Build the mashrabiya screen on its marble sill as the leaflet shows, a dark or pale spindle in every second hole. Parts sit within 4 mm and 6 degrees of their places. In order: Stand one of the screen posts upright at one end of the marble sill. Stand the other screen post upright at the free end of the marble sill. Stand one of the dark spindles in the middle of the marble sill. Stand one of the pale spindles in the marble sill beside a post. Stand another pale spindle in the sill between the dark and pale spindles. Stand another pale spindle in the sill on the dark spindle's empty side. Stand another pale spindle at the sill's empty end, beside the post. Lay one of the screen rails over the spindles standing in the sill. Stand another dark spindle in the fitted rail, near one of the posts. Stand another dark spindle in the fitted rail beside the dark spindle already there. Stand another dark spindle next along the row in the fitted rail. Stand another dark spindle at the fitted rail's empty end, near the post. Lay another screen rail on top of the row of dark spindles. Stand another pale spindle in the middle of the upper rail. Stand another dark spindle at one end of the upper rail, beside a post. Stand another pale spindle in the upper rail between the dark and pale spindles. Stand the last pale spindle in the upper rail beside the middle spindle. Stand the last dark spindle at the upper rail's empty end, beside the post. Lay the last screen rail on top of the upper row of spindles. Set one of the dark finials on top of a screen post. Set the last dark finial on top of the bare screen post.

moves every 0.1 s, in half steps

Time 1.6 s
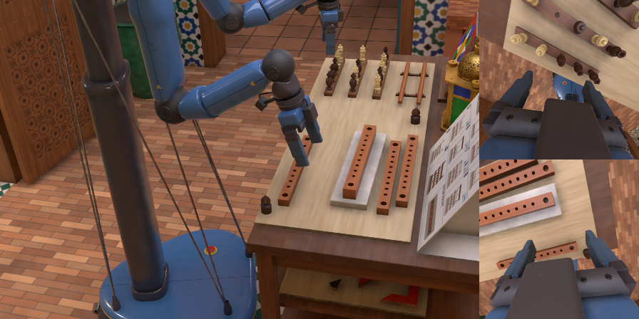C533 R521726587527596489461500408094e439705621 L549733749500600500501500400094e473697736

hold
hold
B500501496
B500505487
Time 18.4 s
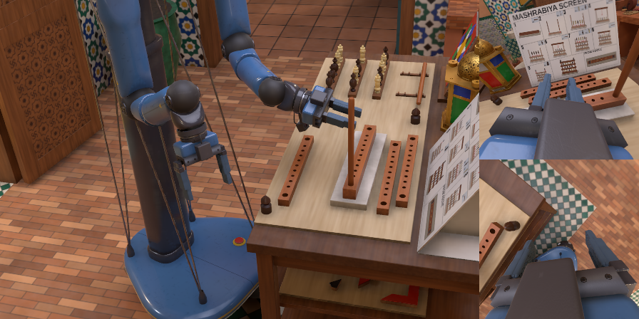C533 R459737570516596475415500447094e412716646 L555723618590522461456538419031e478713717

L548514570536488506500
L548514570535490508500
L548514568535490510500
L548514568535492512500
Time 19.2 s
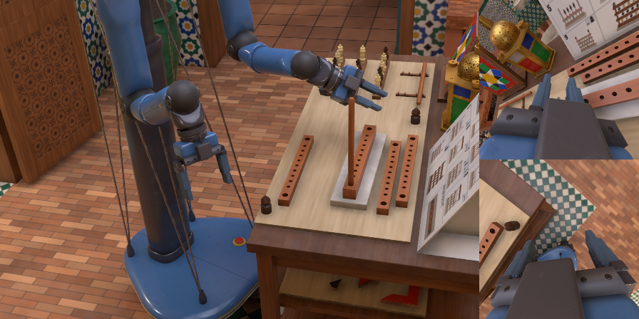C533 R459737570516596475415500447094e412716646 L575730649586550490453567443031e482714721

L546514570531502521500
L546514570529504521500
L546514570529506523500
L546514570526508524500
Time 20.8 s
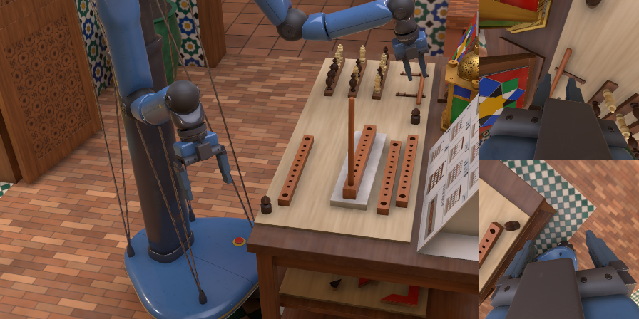C533 R459737570516596475415500447094e412716646 L611742704523597502404523514031e521700723

L524512542499520530500
L522518540500518528500
L515524531499514522500
L509526518498510512500
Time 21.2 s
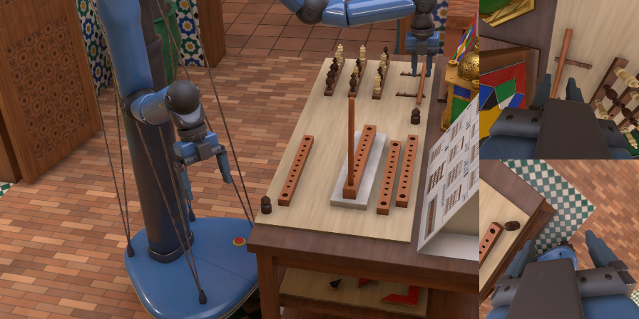C533 R459737570516596475415500447094e412716646 L615746712503600500404502527031e535689726

L503518509499504506500
hold
hold
hold
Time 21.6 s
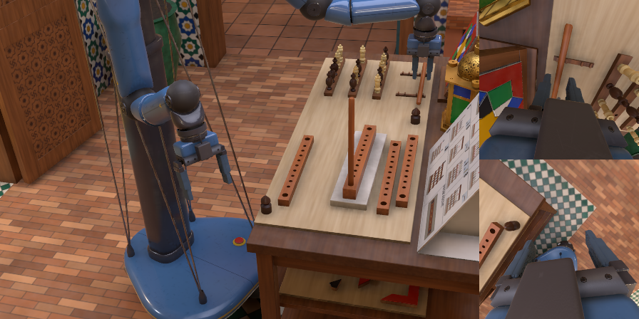C533 R459737570516596475415500447094e412716646 L616748713500600499404500529031e537687726

hold
L502512500
L502526500502502498500
L500540500
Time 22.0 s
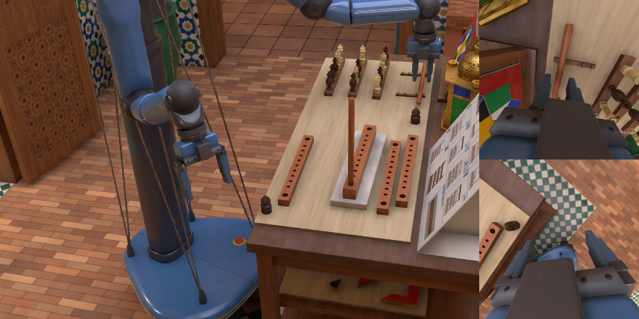C533 R459737570516596475415500447094e412716646 L616751713500600500404500529031e537687726

L498548500
L500542500
L500530500
L500516500
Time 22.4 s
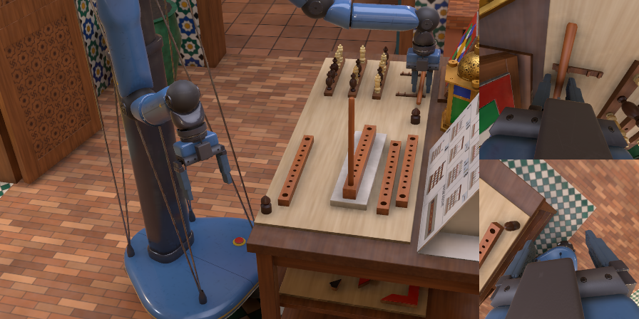C533 R459737570516596475415500447094e412716646 L616760713500600500404500530031e538686726

hold
hold
L500498502500500500469
hold
L500500500
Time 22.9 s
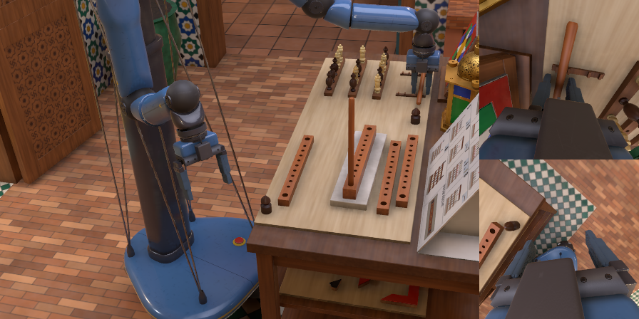C533 R459737570516596475415500447094e412716646 L616761713500600500404500530031e538685726

hold
hold
hold
hold
hold
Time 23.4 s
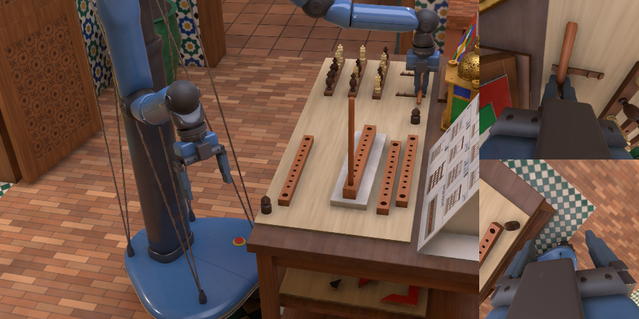C533 R459737570516596475415500447094e412716646 L616761713500600500404500529013e538685726

L500482500
L500462498
L493436493
L482416483
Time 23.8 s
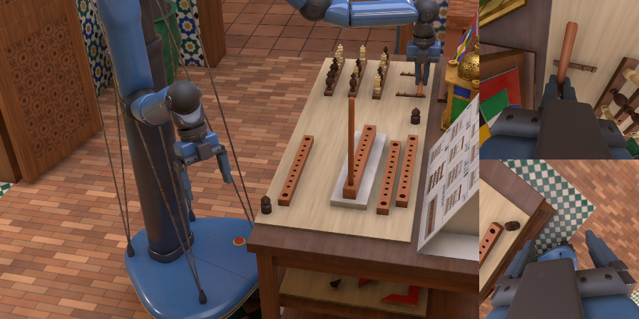C533 R459737570516596475415500447094e412716646 L615750712501600500404501530013e536688726

L467420462498498500500
L453438442496496499500
L443448426491492494500
L443452422485486490500
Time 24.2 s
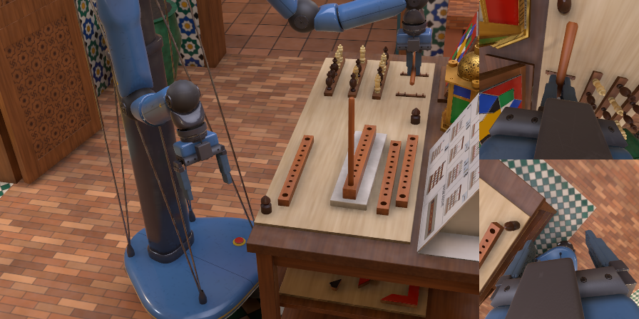C533 R459737570516596475415500447094e412716646 L605736699505600496403506525013e528694722

L447456427480480487500
L452460432478476486500
L459464441476476484500
L466468448476478484500
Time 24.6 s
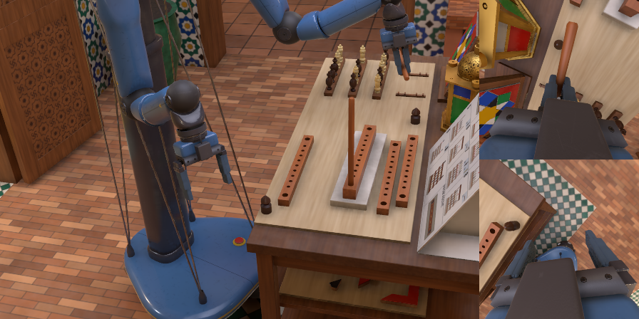C533 R459737570516596475415500447094e412716646 L595728685519596481402520505013e517702721

L469470451476478484500
L473470453477476482500
L474472457477476482500
L476474460477478482500
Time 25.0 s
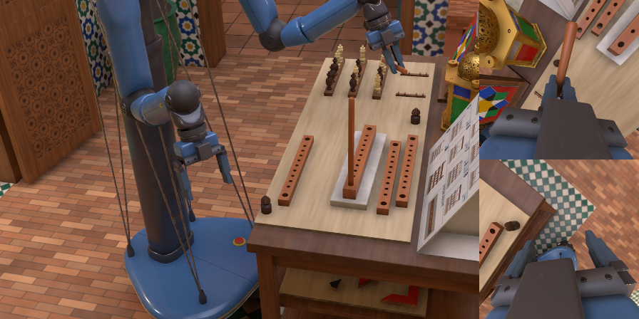C533 R459737570516596475415500447094e412716646 L589721675536588470407532483013e506708722

L478474462477478482500
L479474464476478484500
L479474466476476484500
L481474469478476482500
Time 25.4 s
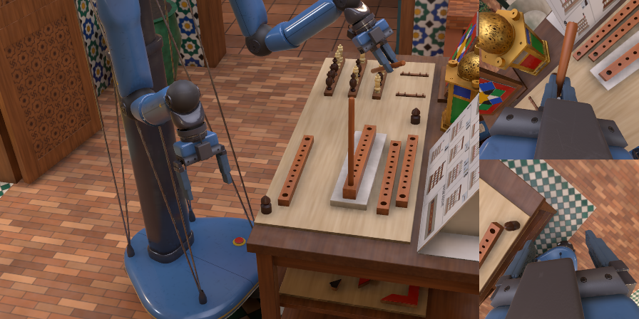C533 R459737570516596475415500447094e412716646 L584716667553577463416539461013e496711723

L481476469478478482500
L480476471477478482500
L482478473477478482500
L484476473477476482500
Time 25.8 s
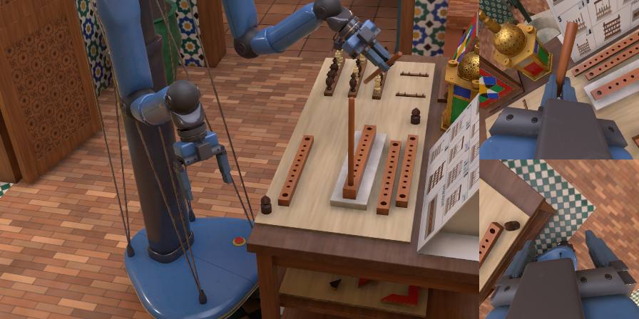C533 R459737570516596475415500447094e412716646 L581710660569562462431541440013e487714726

L484476473477476482500
L484478475477478482500
L485480477478478482500
L485480479478476482500
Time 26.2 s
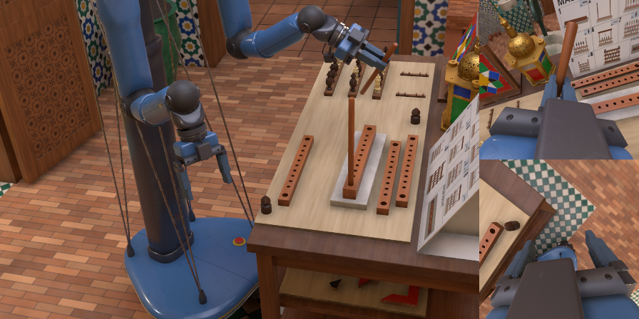C533 R459737570516596475415500447094e412716646 L577706655583545466448537423013e481715727

L485478481476476484500
L485480481476478484500
L487480482477478482500
L486480484477476482500
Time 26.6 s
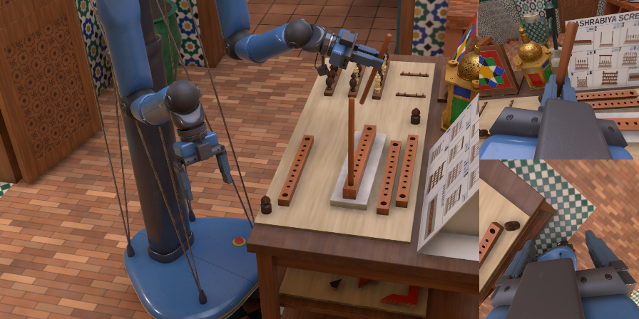C533 R459737570516596475415500447094e412716646 L574701651593528475468527409013e478715727

L486482486478476482500
L488482486478476482500
L488484486477476482500
L488488488476476484500
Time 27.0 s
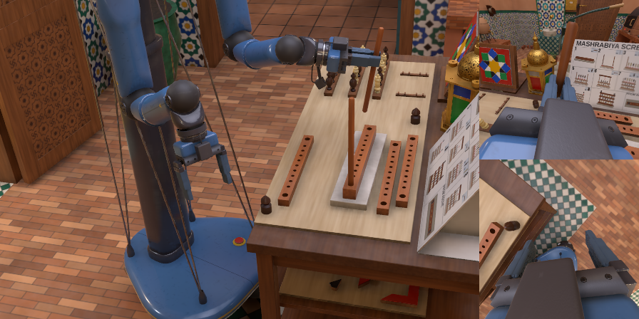C533 R459737570516596475415500447094e412716646 L571698648599512489488514402013e479714723

L487498490476478484500
L487506490478478484500
L489518492486484488500
L495524495491492493500
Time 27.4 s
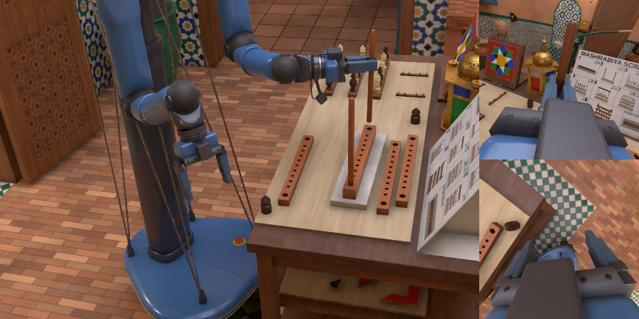C533 R459737570516596475415500447094e412716646 L569700646600501502502501400013e480713717

L498518500
hold
hold
L500500500
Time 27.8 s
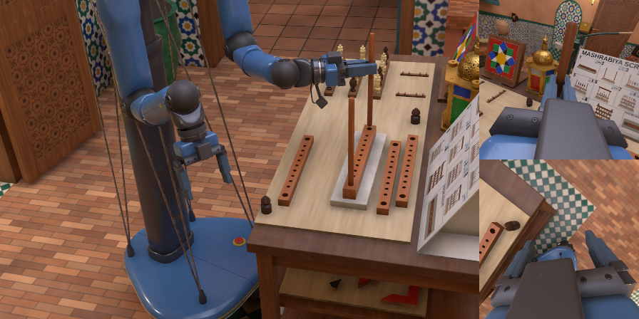C533 R459737570516596475415500447094e412716646 L568702646600501503503500400013e480713717

L500502500
L500508500
L500514502
L500518502
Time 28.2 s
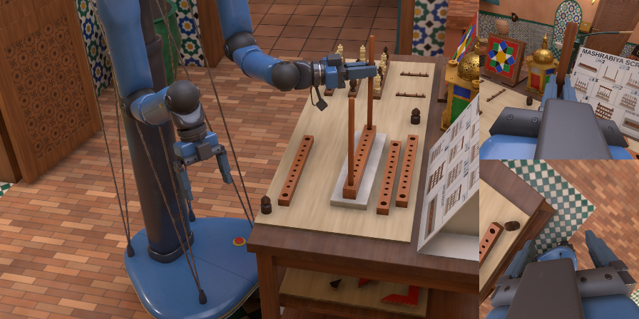C533 R459737570516596475415500447094e412716646 L568704646600501502502500400013e480713718

L500520500
L500524500
L500528500
L500528500
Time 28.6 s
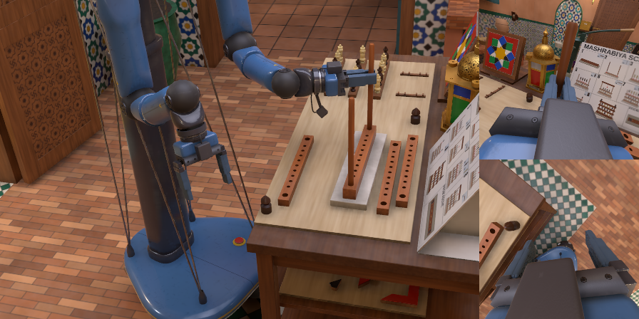C533 R459737570516596475415500447094e412716646 L568710646600501502502500400013e479713718

L500524500
hold
L500504502
hold
hold
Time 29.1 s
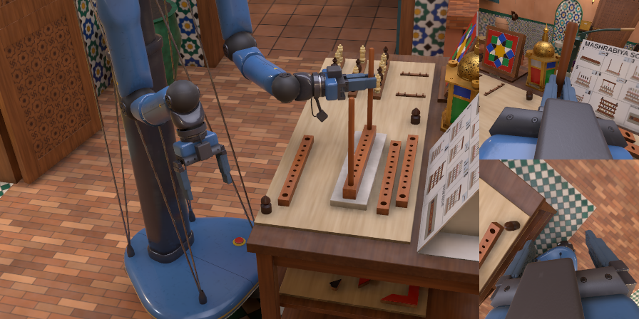C533 R459737570516596475415500447094e412716646 L568712646600500502502500400013e479713718

L500502500502500502515
hold
hold
hold
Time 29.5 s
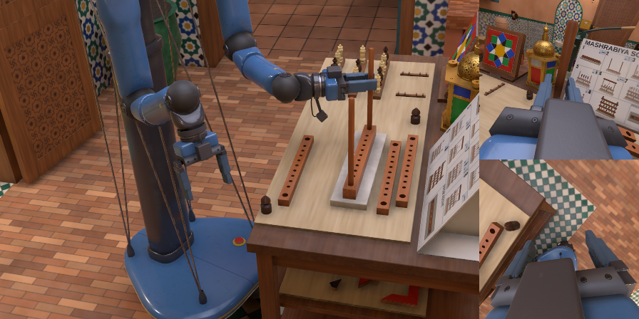C533 R459737570516596475415500447094e412716646 L568712646600501502502501400028e479713718

hold
hold
L498498500
L484492499
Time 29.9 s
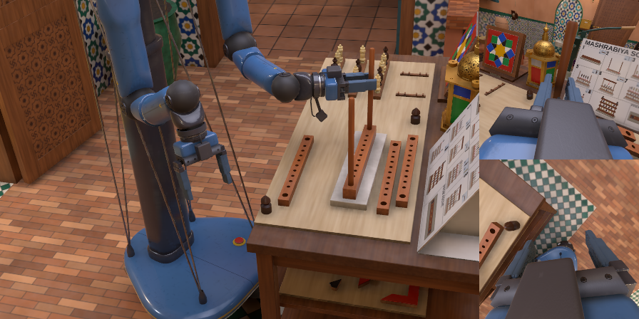C533 R459737570516596475415500447094e412716646 L568712646600501502502501400028e479713718

L465488501
L444484507500500502500
L434482520501500506500
L450496549502504512500
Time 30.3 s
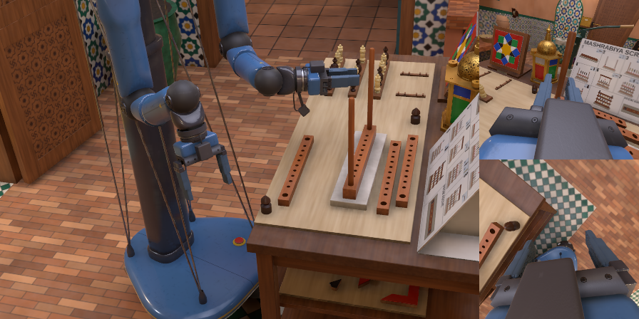C533 R459737570516596475415500447094e412716646 L556709649600505502502501400028e476714723

L477512579503506521500
L497524599504508527500
L506528604504508529500
L507530606504508529500
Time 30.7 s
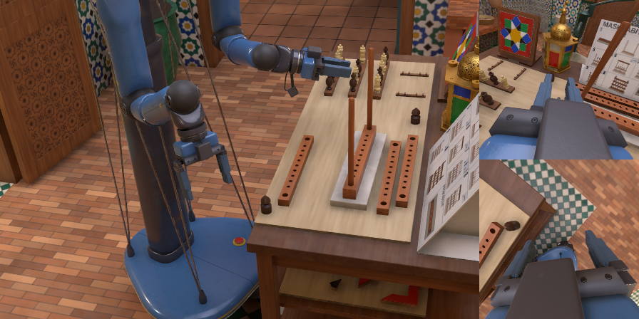C533 R459737571516596475415500447094e412716646 L555714670597525496495503400028e469715743

L506530604505508529500
L504530602505508529500
L503528596504508527500
L501520573503506521500
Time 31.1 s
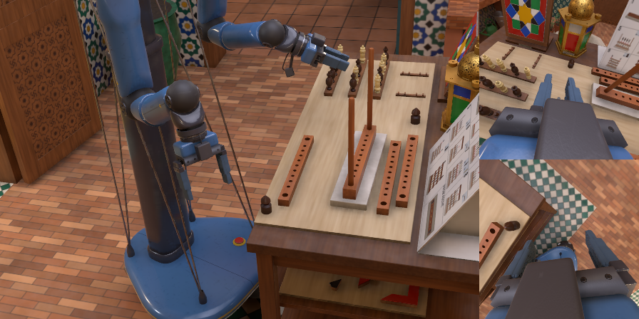C533 R459737570516596475415500447094e412716646 L556721692589545491487505401028e456712757

L501512547502504512500
L501506522
L501502506500500502500
hold
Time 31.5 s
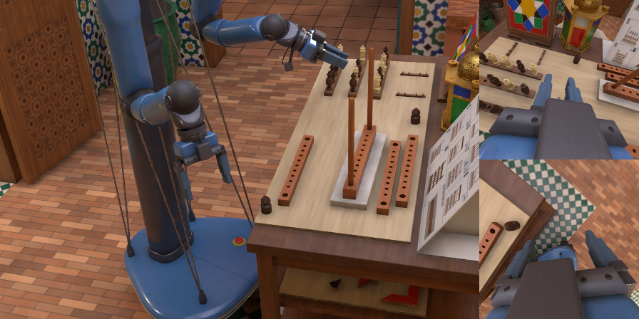C533 R459737570516596475415500447094e412716646 L556722696587549489485504401028e451711758

L500500500500498500500
hold
hold
B500499500
B501494500
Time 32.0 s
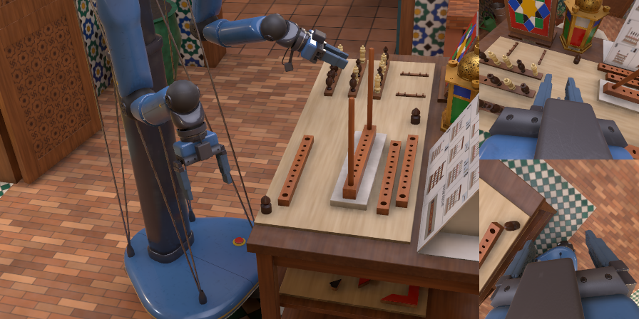C533 R459737570516596475415500447094e412716646 L556722696587549490486504401028e451711758

B503484500
L499498496 B506473501
B508462501
B509453501
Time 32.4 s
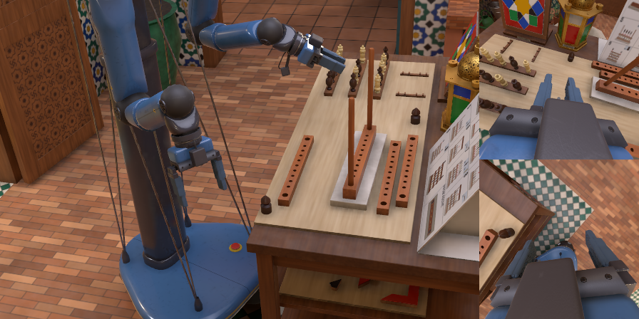C533 R456736561515595475415500447094e407716636 L552722687587549490486504401028e447711748

B510447501
B511443501
B512441501
B512442502
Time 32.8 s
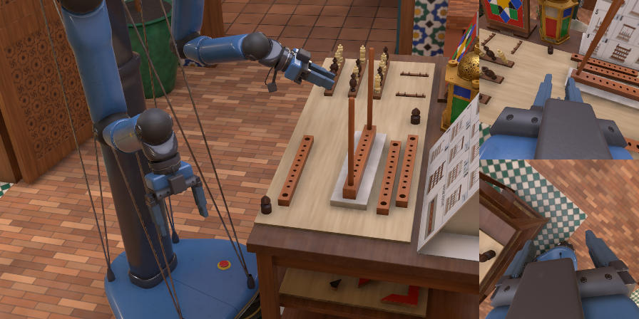C533 R445737537516596475415500447094e397716612 L541722663587549491487504401028e436711725

B512444502
B511448501
B509454501
B507462501
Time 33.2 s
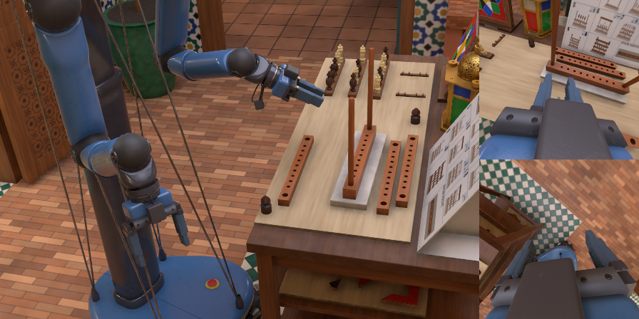C533 R437737515516596476416500446094e388716590 L532722641587549491487505401028e427711703

B505472501
B504482500
hold
hold
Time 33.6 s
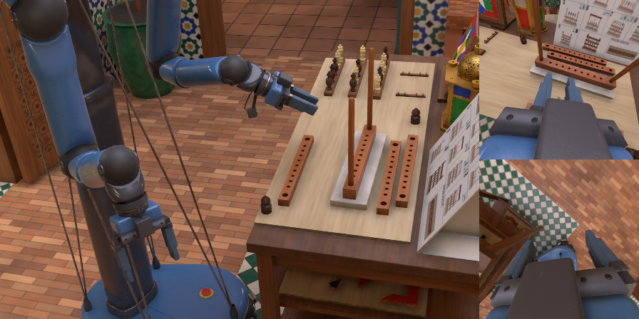C533 R433737506516596476416501446094e385716582 L528721633587549491487505401028e423711695

hold
hold
hold
hold
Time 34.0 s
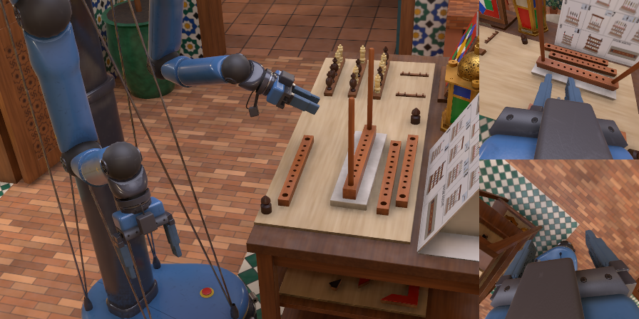C533 R434737508516596475416500446094e385716583 L529722635587549491487504401028e424711695

hold
hold
hold
hold
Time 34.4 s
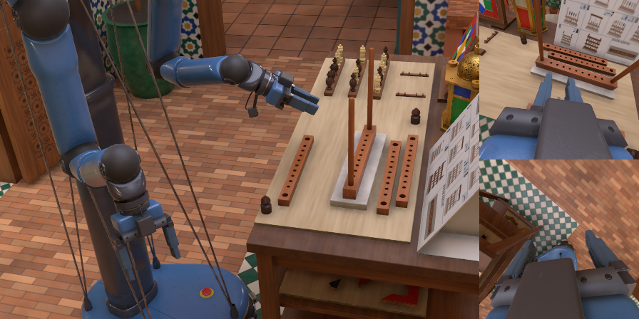C533 R433737507516596475416500446094e385716582 L529722634587549491487505401028e424711695

L508508513503498505511
L518520529506494511500
L530534553511490518500
L541546573514488527500
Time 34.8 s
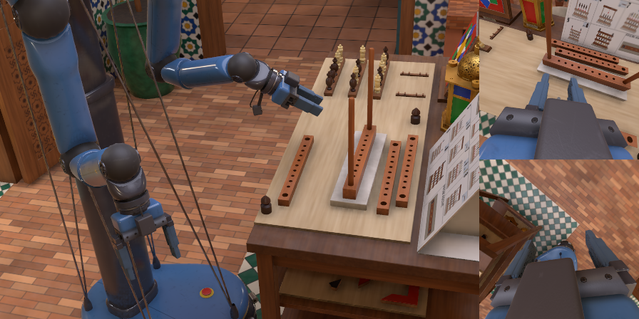C533 R433737507516596475416500446094e385716582 L533726641583556497491508401039e423712691

L543552588513488530500
L540550593511490530500
L535546597509494532500
L531540598505498531500
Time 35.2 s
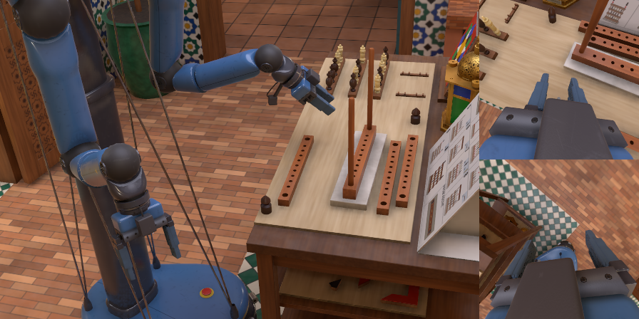C533 R434737507516596475416500446094e385716582 L542737661567574508495515401039e428714679

L527532599502500529500
L520526602498502524500
L516518606495506519500
L509512607494508515500
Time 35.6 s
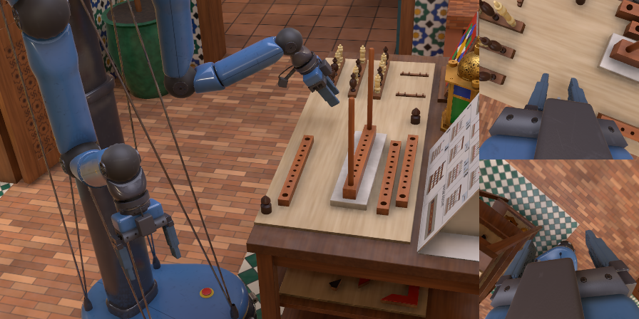C533 R434737507516596475416500446094e385716582 L547743683553585505489512401039e439716674

L503504606492510511500
L497496607491512507500
L491490606489512502500
L485486605492512499500
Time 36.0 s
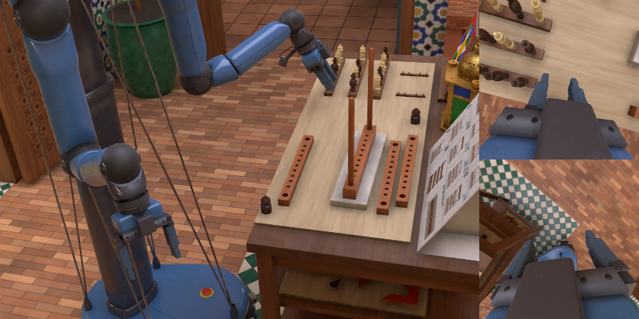C533 R434737507516596475416500446094e385716582 L546743707548588493480503402039e450715677

L482486598493514495500
L480492586495512493500
L485508556497508495500
L492520527
